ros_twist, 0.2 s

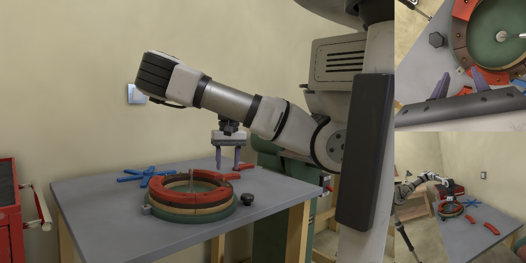R 625 -93 104, -1 -1 -100, 51 86 -1, 50. Base. Camera -7 499 351, 80 -58 -15, -59 -81 3

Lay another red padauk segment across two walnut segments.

twist: {linear: {x: 0.164, y: -0.230, z: 0.000}, angular: {x: 0.02, y: -0.01, z: 1.75}}
gripper: {position: 0.050}
cmd_vel: {linear: {x: 0.000, y: 0.000}, angular: {z: 0.00}}
